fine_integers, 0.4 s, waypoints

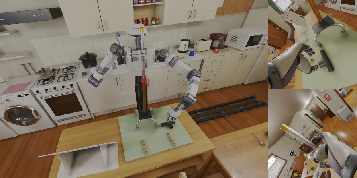R 480 23 669, 6 100 1, 100 -6 0, 36, tips 15 21 124, 24 73 125, 6 72 125, -10 40 66, -22 39 60. L 565 224 124, -2 -2 -100, -28 96 -2, 43, tips 15 -17 124, 23 -76 126, 6 -75 125, -9 -40 66, -22 -39 59. Base. Camera 1212 -19 927, -80 -5 -59, -1 100 -8
48042,2298,66928,-12528,-11701,-12571,3602,1486,2132,12410,2369,7259,12519,596,7208,12500,-982,4017,6647,-2158,3903,6012,56481,22408,12390,4349,-30905,337,4316,1542,-1736,12433,2344,-7570,12561,585,-7532,12535,-947,-3984,6559,-2158,-3860,5920,0,0,0

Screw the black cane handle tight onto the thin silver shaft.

48072,2519,66936,-12540,-11690,-12569,3620,1491,2171,12398,2367,7265,12517,594,7215,12497,-986,4021,6653,-2106,3984,5946,56623,22719,3607,3807,-31138,-4,4333,1524,-1677,12494,2347,-7564,12563,588,-7526,12539,-952,-4010,6550,-2145,-3861,5927,-5,16,-1
